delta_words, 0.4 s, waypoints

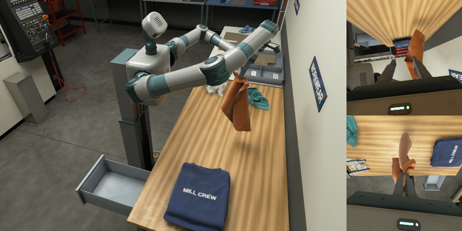R 348 609 1074, -27 95 14, -49 0 -87, 8. L 382 817 1367, -30 35 -89, 95 0 -32, 60. Base. Camera 1941, -1 63 77, 100 2 0

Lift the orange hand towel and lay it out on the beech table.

R right 0 tipaway 0 close 3 L right 0 tipaway 0 B500500500
